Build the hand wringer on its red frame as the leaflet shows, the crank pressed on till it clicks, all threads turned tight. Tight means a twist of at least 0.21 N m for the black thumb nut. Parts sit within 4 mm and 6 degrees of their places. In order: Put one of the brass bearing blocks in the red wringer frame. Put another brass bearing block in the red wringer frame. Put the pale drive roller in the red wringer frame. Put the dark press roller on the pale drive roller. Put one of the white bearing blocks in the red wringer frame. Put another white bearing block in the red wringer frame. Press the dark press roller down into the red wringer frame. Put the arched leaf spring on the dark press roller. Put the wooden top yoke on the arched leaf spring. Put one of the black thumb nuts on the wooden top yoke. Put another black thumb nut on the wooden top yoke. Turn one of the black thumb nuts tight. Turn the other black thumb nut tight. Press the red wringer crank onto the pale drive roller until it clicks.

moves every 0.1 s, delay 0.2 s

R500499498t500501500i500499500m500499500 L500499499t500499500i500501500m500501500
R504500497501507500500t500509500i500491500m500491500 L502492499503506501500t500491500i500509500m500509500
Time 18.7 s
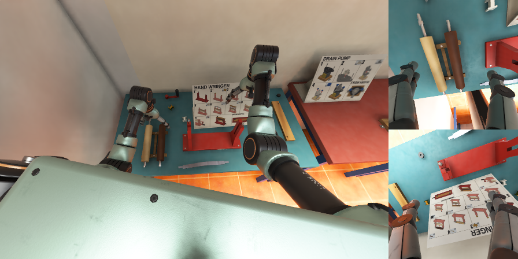C561 R562627363500600500402500519126t500425646i512574647m488574647e555594287 L448662352500600500598500481126t500575645i512426647m488426647e433618274

R509502495502518501500t500512500i500488500m500488500 L504481499506516502500t500488500i500512500m500512500
R515504491504530502500t500511500i500489500m500489500 L506477498510526504500t500489500i500511500m500511500
R520505488505539503500t500508499i500490499m500490499 L506479497514533506500t500492500i500511500m500511500
R522504485506544504500t500506500i500489500m500489500 L506485496515537508500t500493500i500511500m500511500
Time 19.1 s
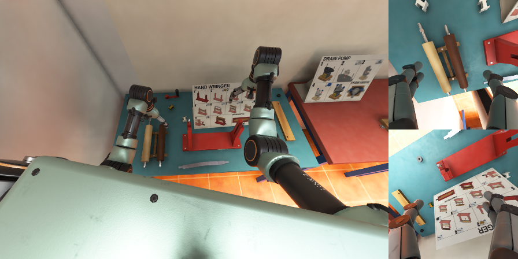C561 R565628362499600502407499537111t500435646i512563647m488563647e556596286 L449657352499600506594504465112t500565646i512436647m488436647e434618273

R521503484506545504500t500506500i500489500m500489500 L504490496515538510500t500494500i500511500m500511500
R519503484505545505500t500506500i500488500m500488500 L503494497515537512500t500494500i500511500m500511500
R519502484505546505500t500507500i500489500m500489500 L502496499515537514500t500494500i500511500m500511500
R518500483506545506500t500508500i500489500m500489500 L502496500515537516500t500493500i500511500m500511500
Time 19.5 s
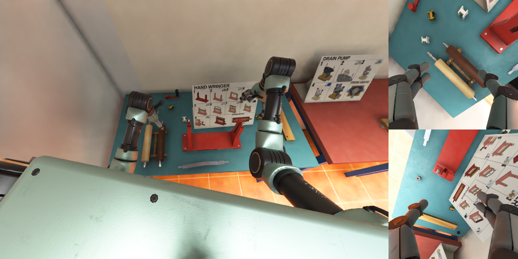C560 R573630356498599512449489585091t500443646i512551647m488551647e561604279 L451651352496595530561526425091t500557646i512449647m488449647e435621263

R516498481506545507500t500508500i500488500m500488500 L502494499515536517500t500492500i500510500m500510500
R515497479506545508500t500509500i500489500m500489500 L503491499516535520500t500491500i500505500m500505500
R513496479506544509500t500509500i500495500m500495500 L503488499516532521500t500491500i500504500m500504500
R512495478507544510500t500509500i500496500m500496500 L504485499516532523500t500491500
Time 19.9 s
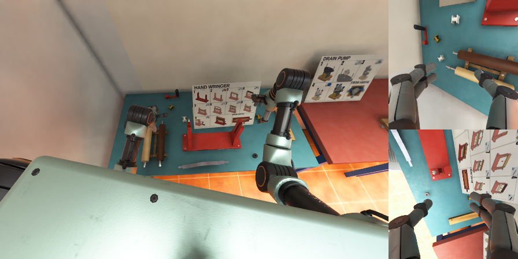C561 R581630349500598521515479597068t500452646i512537647m488537647e567610269 L452649352496585553505553415070t500549646i512461647m488461647e436622249

R510494477507544511500t500511500 L505482500516531524500t500501500i500503500m500503500
R508493476507543512500t500504499i500494499m500494499 L505479500517529525500t500491498i500510498m500510498
R505491475507543514500t500517496i500485496m500485496 L506476499517527526500t500496500i500501500m500501500
R503490475507541514500t500505499i500497499m500497499 L507472499518526527500t500487498i500508499m500508499
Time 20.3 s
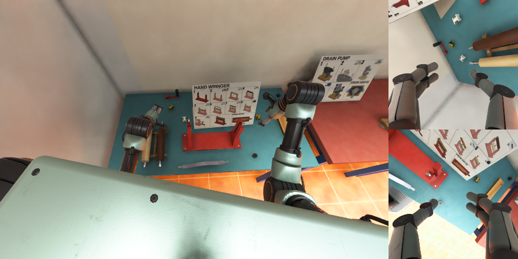C560 R586627339502595532579478558050t500464646i512532647m488532647e574617255 L454641354500566575443562445058t500541646i512466647m488466647e436621234

R501491477506537513500t500501501i500504501m500504501 L509468499519525528500t500500501i500496501m500496501
R499492481505529511500 L510466498520523529500t500502500
R498494486504520509500 L510464498520521528500
R498496491502512506500 L511464497520519527500m500497500
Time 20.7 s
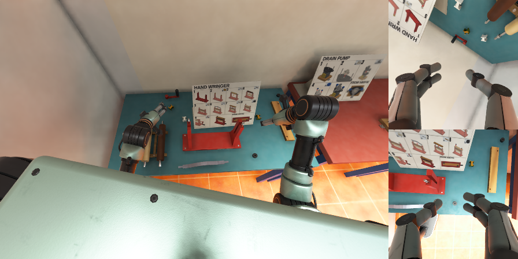C560 R587624331504592539599491511042t500469645i512528646m488528646e578619247 L458629354506548588411543483048t500534645i512468647m488468647e436620228

R499498496501505502500 L511467496519516525500
L509473496516513520500
R499499500500500500500 L507480496512509514500
L504488496507505509500
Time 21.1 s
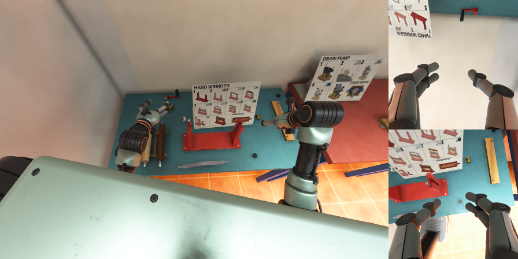C560 R586623328504591541600498496046t500468646i512531647m488531647e580619242 L463614353516526595401506515055t500537645i512465647m488464647e436618222

hold
hold
hold
R500499499 L500499499
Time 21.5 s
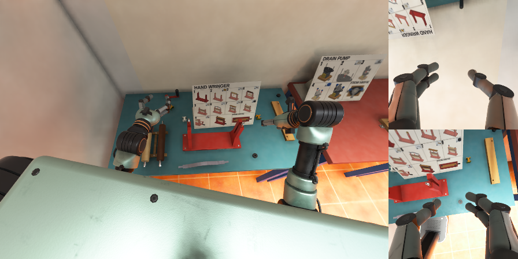C560 R586623328504591541600498496046t500468646i512531647m488531647e580619242 L464609352520520596403494522055t500537645i512465647m488464647e435617221

B501500500
B507499501
B517498501
B530497502
B540497503
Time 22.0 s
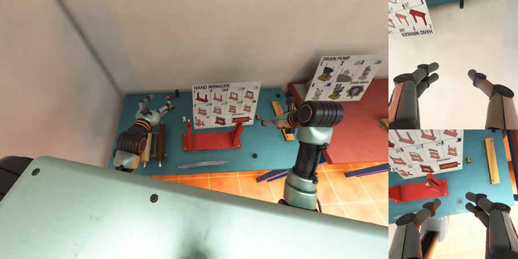C560 R587622329504591541600498496046t500468646i512531647m488531647e581619245 L465609353520519596403494522055t500537645i512465647m488464647e436617224

B550496504
B556495504
B560494504
B563494505
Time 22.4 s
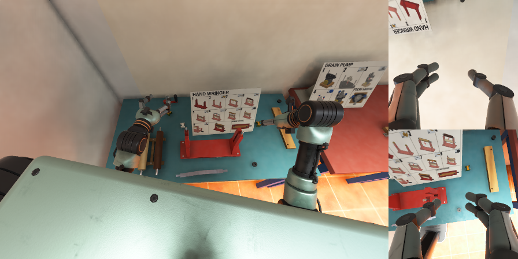C560 R587622329504591541600498496046t500468646i512531647m488531647e581619244 L465609353520519596403494522055t500537645i512465647m488464647e435617223

B561494505
B560495505
B555495504
B547496503
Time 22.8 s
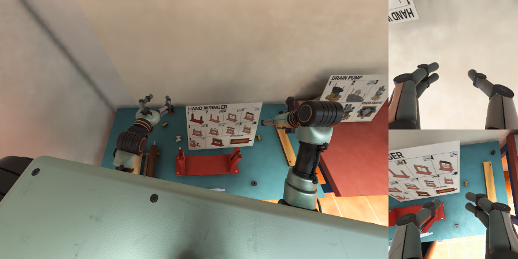C560 R586623328504591541600498496046t500468646i512531647m488531647e580619242 L464609352520520596403494522055t500537645i512465647m488464647e435617221

B539496503
B529497502
B517498501
hold
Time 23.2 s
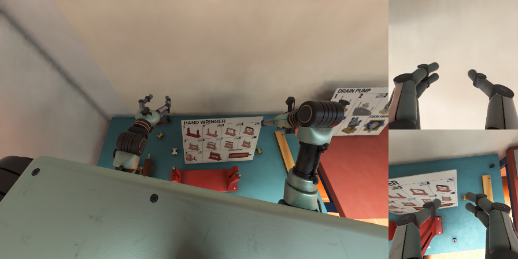C561 R586623327504591541600498496046t500468646i512531647m488531647e581619241 L464610351520520596403494522055t500537645i512465647m488464647e435617220

hold
hold
hold
hold
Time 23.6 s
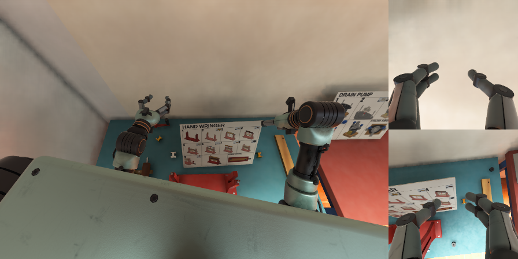C561 R586623327504591541600498496046t500468646i512531647m488531647e580619241 L464609351520520596403494522055t500537645i512465647m488464647e434617219

hold
hold
hold
hold
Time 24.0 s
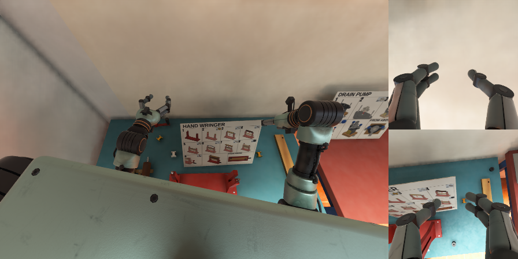C560 R586623328504591541600498496046t500468646i512531647m488531647e580619242 L464610352520520596403494522055t500537645i512465647m488464647e435617221

hold
R510510497495508502500
R521524496490516505500
R530535493486524508500
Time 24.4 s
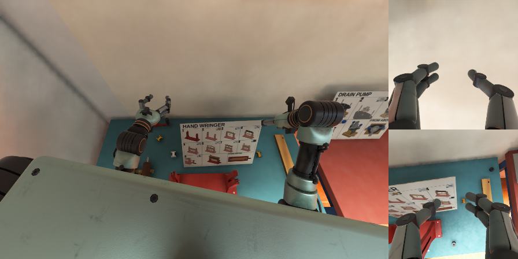C560 R586623328504591541600498496046t500468646i512531647m488531647e580619242 L464609352520520596403494522055t500537645i512465647m488464647e435617221

R534543489485530510500
R533548487485535511500
R528549488487537511500
R520552493488538512500
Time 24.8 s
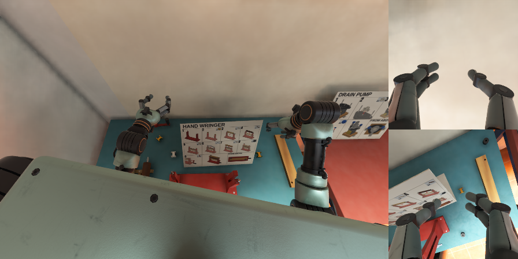C560 R600640324503598518590506456046t500468646i512531647m488531647e593615241 L464610352520520596403494522055t500537645i512465647m488464647e435617221

R513556498490539513500
R505559502492538512500
R499559503493536509500
R495555502494531506500
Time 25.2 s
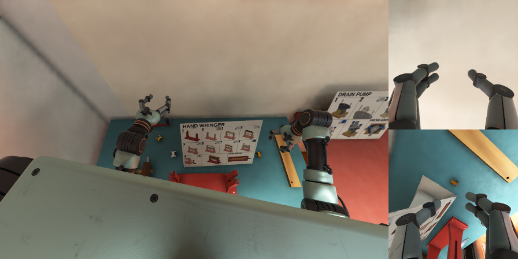C560 R607661322491600504556508417046t500468646i512531647m488531647e595614243 L464609352520520596403494522055t500537645i512465647m488464647e435617221

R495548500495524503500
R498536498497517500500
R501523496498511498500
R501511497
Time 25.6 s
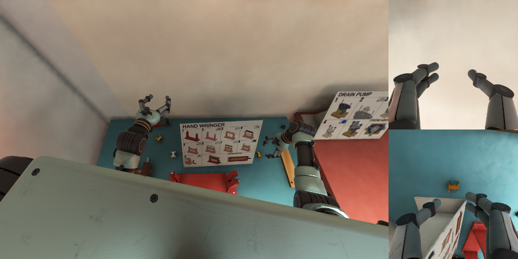C560 R606685322481598500512502401046t500468646i512531647m488531647e591614248 L464609352520520596403494522055t500537645i512465647m488464647e435617221

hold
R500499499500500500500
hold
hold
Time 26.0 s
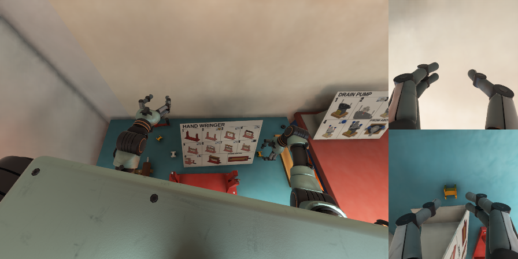C560 R607692322483598500502500400046t500468646i512531647m488531647e590614250 L464609352520520596403494522055t500537645i512465647m488464647e435617221

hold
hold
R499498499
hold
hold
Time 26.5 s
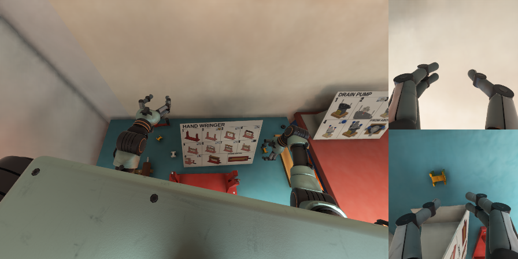C560 R607692322482598499502500400046t500468646i512531647m488531647e590614250 L464609352520520596403494522055t500537645i512465647m488464647e435617221

hold
R506489500504490496500 L497512498493497497500t500499500i500501500m500501500
R512478501508478493500 L494527498485494494500t500489498i500509498m500508498
R515471502510468490500 L492541501479491491500t500497500i500504500m500504500
R515468503511462487500 L491551505475488488500t500489498i500509499m500509499
